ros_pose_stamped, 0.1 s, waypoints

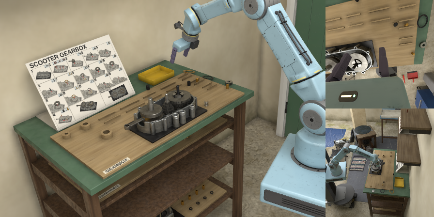R 673 -210 212, 37 -12 -92, -23 -97 3, 72. Camera -102 1148 847, 48 -72 -50, -85 -52 -8
pose: {position: {x: 0.6729, y: -0.2096, z: 0.2116}, orientation: {x: 0.974, y: -0.111, z: 0.192, w: 0.040}}
gripper: {position: 0.0720}

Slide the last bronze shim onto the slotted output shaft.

pose: {position: {x: 0.6903, y: -0.2577, z: 0.2116}, orientation: {x: 0.958, y: -0.172, z: 0.224, w: 0.049}}
